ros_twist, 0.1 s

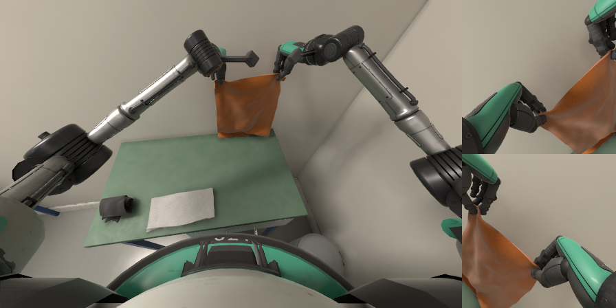R 633 -161 1146, 36 16 -92, 83 39 39, 0, tips 15 33 125, 21 47 125, 5 47 125, -13 47 122, -27 49 110. L 606 35 1144, 39 -1 -92, -92 5 -39, 1, tips 14 -34 125, 21 -50 125, 5 -50 126, -13 -47 121, -28 -49 110. Base. Head 0 53. Camera 85 0 1419, 59 0 -81, 0 -100 0

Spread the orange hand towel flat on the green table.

right_twist: {linear: {x: -0.135, y: -0.021, z: -0.158}, angular: {x: -0.10, y: 0.30, z: 0.06}}
right_gripper: {position: 0.000}
right_thumb: {thumb_x: 0.000, thumb_y: 0.000, thumb_z: 0.000}
right_index: {index_x: 0.000, index_y: 0.000, index_z: 0.000}
right_middle: {middle_x: 0.000, middle_y: 0.000, middle_z: 0.000}
right_ring: {ring_x: 0.000, ring_y: 0.000, ring_z: 0.000}
right_little: {little_x: 0.000, little_y: 0.000, little_z: 0.000}
left_twist: {linear: {x: -0.125, y: -0.016, z: -0.152}, angular: {x: 0.03, y: 0.26, z: 0.00}}
left_gripper: {position: 0.000}
left_thumb: {thumb_x: 0.000, thumb_y: 0.000, thumb_z: 0.000}
left_index: {index_x: 0.000, index_y: 0.000, index_z: 0.000}
left_middle: {middle_x: 0.000, middle_y: 0.000, middle_z: 0.000}
left_ring: {ring_x: 0.000, ring_y: 0.000, ring_z: 0.000}
left_little: {little_x: 0.000, little_y: 0.000, little_z: 0.000}
cmd_vel: {linear: {x: 0.000, y: 0.000}, angular: {z: 0.00}}
head: {pan: 0.00, tilt: 0.00}
